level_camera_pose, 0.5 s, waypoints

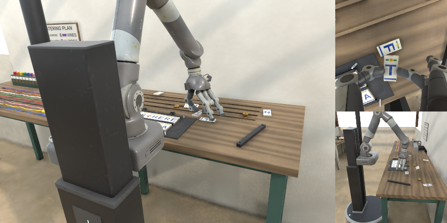R 121 462 1086, 11 99 -12, 63 -16 -76, 27, tips 0 -27 158, 30 100 175, 0 23 160, -30 94 176. Base. Camera 1382, -2 38 92, 100 6 0
R530615522511599488563484424027t500500500i500500500m500500500r500500500 B500500500

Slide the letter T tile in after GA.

R513623502518598490586479453012t500504498m500494498
